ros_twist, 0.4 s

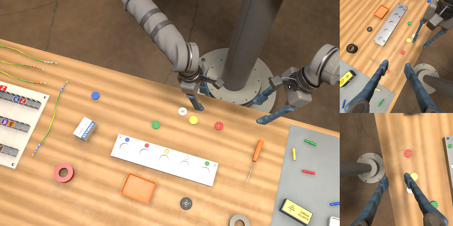R 498 27 58, -7 27 -96, 97 26 0, 48. L 487 216 189, 36 -32 -88, -79 -61 -11, 50. Camera 945 208 1147, -29 -21 -93, -55 83 -1

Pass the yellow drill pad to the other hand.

right_twist: {linear: {x: 0.075, y: 0.004, z: -0.002}, angular: {x: 0.00, y: 0.00, z: -0.34}}
right_gripper: {position: 0.048}
left_twist: {linear: {x: 0.102, y: -0.023, z: -0.027}, angular: {x: 0.00, y: 0.00, z: 0.00}}
left_gripper: {position: 0.050}
